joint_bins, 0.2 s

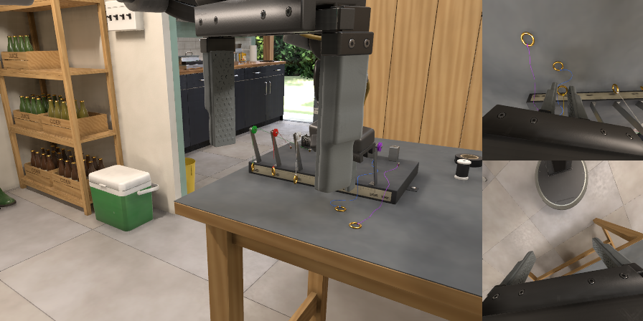R joints 151 -5 -129 137 -20 19 -139, 311 -61 1091, 0 0 -100, 0 100 0, 110. L joints 92 10 -117 60 -63 0 148, 696 193 899, 26 9 -96, -11 99 7, 21. Torso joints 764. Base. Camera 159 -255 1159, 53 79 -30, 83 -56 -2

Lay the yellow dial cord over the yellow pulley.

128 128 128 128 128 128 128 255 128 127 128 127 127 129 128 35 128 128 128 128
